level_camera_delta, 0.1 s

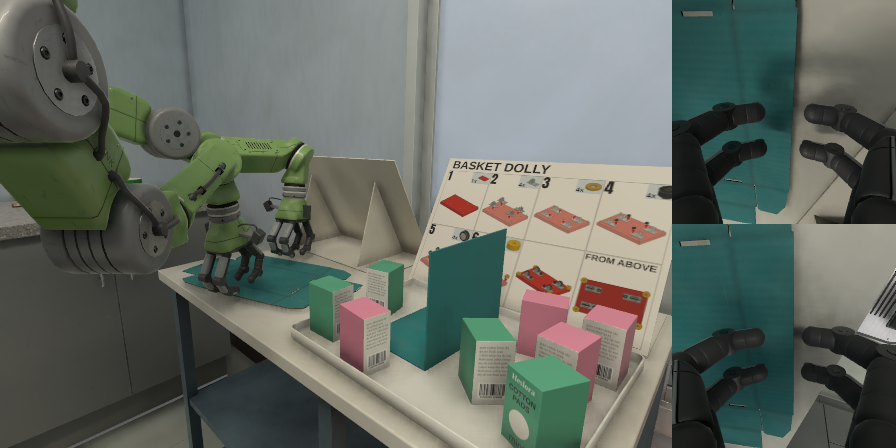R -203 299 728, 6 99 12, -48 14 -87, 29, tips 18 -23 130, 18 23 131, -18 23 131, -18 -23 131. L -118 300 935, -7 99 -12, 49 14 86, 30, tips 19 23 130, 18 -23 130, -18 -23 130, -18 22 130. Base. Camera 320, 0 23 97, 100 1 0

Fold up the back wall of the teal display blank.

R502504502500500499499t500500500i500500500m500500499r500500500 L497504496500499500500t500499500i500500500m500500500r500501500 B500500500
